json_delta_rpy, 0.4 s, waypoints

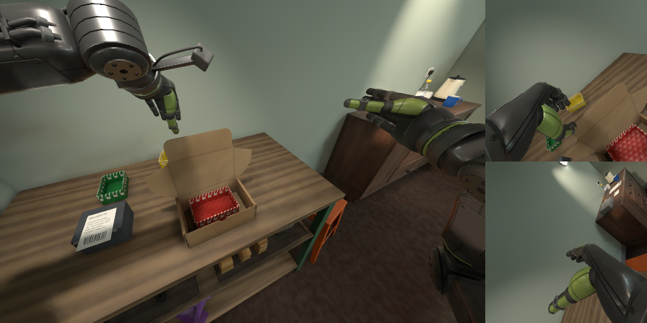R 448 -245 414, 75 66 4, 66 -75 -4, 96, tips 15 -12 123, 21 106 124, 4 106 125, -13 107 122, -28 104 102. L 492 169 346, 24 4 -97, -94 -25 -24, 36, tips 15 -21 124, 21 -73 126, 4 -72 125, -12 -73 121, -27 -75 109. Base. Head 0 37. Camera 108 -1 512, 80 0 -61, 0 -100 0

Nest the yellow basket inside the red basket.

{"right": {"position": {"x": 0.4, "y": 0.3, "z": -0.1}, "rotation": {"roll": 0.0, "pitch": -0.1, "yaw": 0.0}}, "left": {"position": {"x": 83.2, "y": 48.9, "z": -15.1}, "rotation": {"roll": 0.2, "pitch": -0.4, "yaw": -0.3}, "thumb": {"thumb_x": -0.1, "thumb_y": -0.1, "thumb_z": 0.0}, "index": {"index_x": -0.7, "index_y": -0.3, "index_z": 0.0}, "middle": {"middle_x": 0.0, "middle_y": 0.6, "middle_z": -0.5}, "ring": {"ring_x": 0.0, "ring_y": -0.1, "ring_z": 0.0}, "little": {"little_x": -0.4, "little_y": 0.2, "little_z": 0.1}}, "base": {"forward": 0.0, "left": -0.1, "turn_left": 0.0}, "head": {"pan": -0.3, "tilt": -0.1}}
